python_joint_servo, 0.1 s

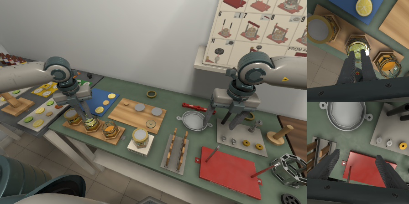R joints 102 34 -98 120 -82 84 -104, 502 -121 158, 0 0 -100, 15 -99 0, 93. L joints 94 90 -96 132 89 -88 81, 379 467 104, 0 0 -100, 63 -78 0, 15. Torso joints 711. Base. Head 20 45. Camera 131 29 589, 66 24 -71, 34 -94 0
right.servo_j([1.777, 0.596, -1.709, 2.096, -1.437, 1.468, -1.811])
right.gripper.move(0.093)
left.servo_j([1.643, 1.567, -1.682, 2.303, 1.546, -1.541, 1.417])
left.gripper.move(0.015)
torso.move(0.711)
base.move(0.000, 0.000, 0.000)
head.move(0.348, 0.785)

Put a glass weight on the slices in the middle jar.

left.servo_j([1.631, 1.565, -1.690, 2.302, 1.532, -1.525, 1.418])
left.gripper.move(0.010)
